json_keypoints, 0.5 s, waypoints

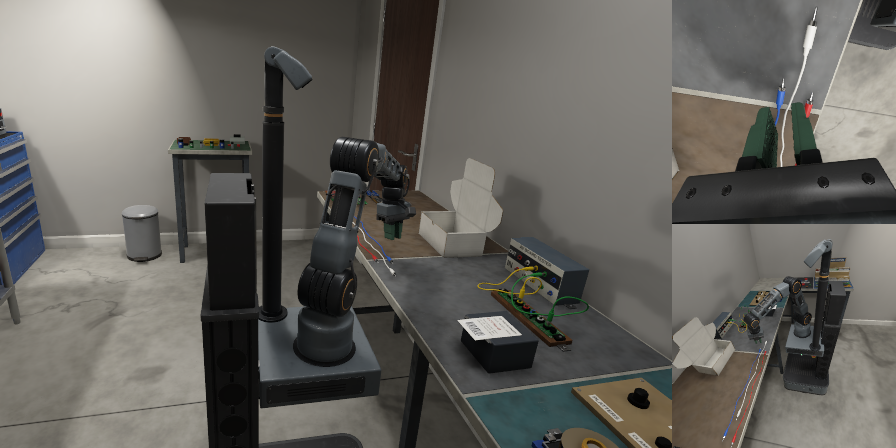R 334 313 102, 5 -12 -99, -93 -36 0, 18. Base. Camera -145 -886 598, 22 91 -35, 98 -21 6
{"arm": {"points": [328.6, 327.6, 220.5, 352.1, 319.8, 101.5, 316.6, 305.9, 101.5]}, "base": [0.0, 0.0, 0.000]}

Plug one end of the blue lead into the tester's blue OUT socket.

{"arm": {"points": [333.9, 360.5, 187.7, 355.7, 333.9, 71.2, 317.6, 330.7, 71.1]}, "base": [0.1, 0.0, 0.000]}
